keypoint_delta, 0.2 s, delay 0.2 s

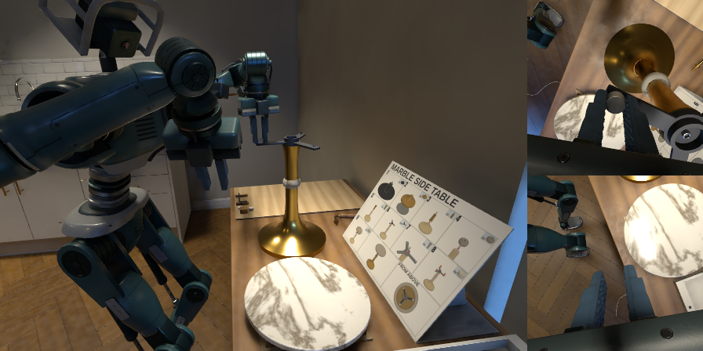R -92 187 477, 3 91 41, 100 -1 -6, 21. L -18 199 848, 2 100 0, 94 -1 35, 19. Base. Camera 559, -1 35 94, 100 4 0

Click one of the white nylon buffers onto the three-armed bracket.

R501500500500500500500500500 L501497500480500493516500507 B500500500
